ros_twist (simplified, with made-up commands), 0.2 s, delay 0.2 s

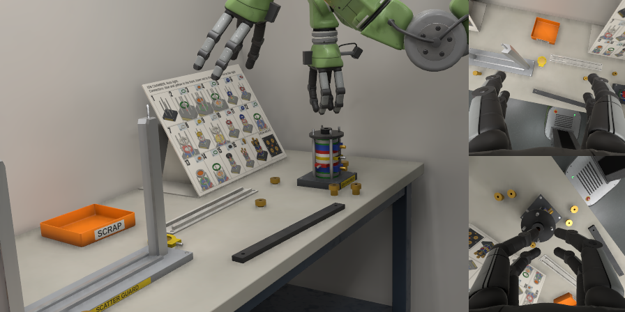R 491 -116 193, 0 0 -100, -73 68 0, 23, tips 19 -20 147, 18 19 147, -18 19 146, -18 -19 147. L 468 321 349, 47 8 -88, 17 -99 0, 126, tips 18 74 147, 18 -74 147, -18 -74 147, -18 74 147. Base. Camera -246 1350 478, 55 -80 -23, -83 -56 -5

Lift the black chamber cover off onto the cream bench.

right_twist: {linear: {x: 0.001, y: -0.007, z: -0.092}, angular: {x: -0.01, y: -0.01, z: -0.01}}
right_gripper: {position: 0.023}
right_thumb: {thumb_x: 0.000, thumb_y: 0.000, thumb_z: 0.000}
right_index: {index_x: 0.000, index_y: 0.000, index_z: 0.000}
right_middle: {middle_x: 0.000, middle_y: 0.000, middle_z: 0.000}
right_ring: {ring_x: 0.000, ring_y: 0.000, ring_z: 0.000}
left_twist: {linear: {x: 0.001, y: -0.002, z: 0.000}, angular: {x: 0.00, y: 0.00, z: 0.00}}
left_gripper: {position: 0.126}
left_thumb: {thumb_x: 0.000, thumb_y: 0.000, thumb_z: 0.000}
left_index: {index_x: 0.000, index_y: 0.000, index_z: 0.000}
left_middle: {middle_x: 0.000, middle_y: 0.000, middle_z: 0.000}
left_ring: {ring_x: 0.000, ring_y: 0.000, ring_z: 0.000}
cmd_vel: {linear: {x: 0.000, y: 0.000}, angular: {z: 0.00}}
